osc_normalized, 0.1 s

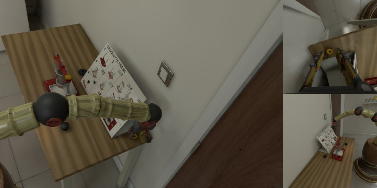R 777 -192 837, 9 19 -98, -91 41 0, 47. Base. Camera 203 -582 1944, 52 40 -75, 77 -61 20

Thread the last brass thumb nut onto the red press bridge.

[0.004, 0.004, -0.009, 0.000, 0.000, 0.000, 0.28, 0.000, 0.000, 0.000]
